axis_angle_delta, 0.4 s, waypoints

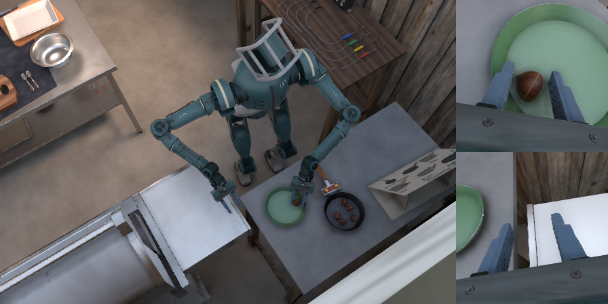R 513 -352 1018, 79 20 -58, 25 -97 -1, 46. L 583 -59 933, 53 -51 -67, -68 -73 1, 43. Base. Camera 1058 -484 2849, -40 10 -91, 37 93 -6

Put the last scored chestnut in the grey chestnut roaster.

right position: 0.0 0.0 0.0
left position: 0.0 0.0 -0.8; rotation: -0.49 -0.76 0.41 0.1
base: 0.0 0.0 0.0
